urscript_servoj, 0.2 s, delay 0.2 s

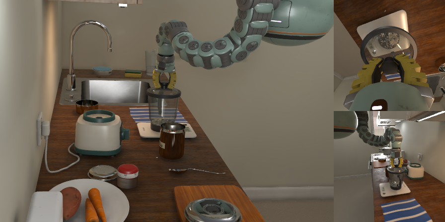R joints 116 10 -29 23 -61 -38 24, 196 -381 1108, -8 -5 -100, 60 -80 -1, 21. Torso joints 853. Camera 1712 709 1563, -78 -55 -29, -59 81 6
servoj([2.0283, 0.1699, -0.5038, 0.3977, -1.0714, -0.6682, 0.4267])
rq_move(192)
set_torso([0.853])

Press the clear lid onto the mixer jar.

servoj([2.0207, 0.1737, -0.5035, 0.4005, -1.0765, -0.6727, 0.4216])
rq_move(255)
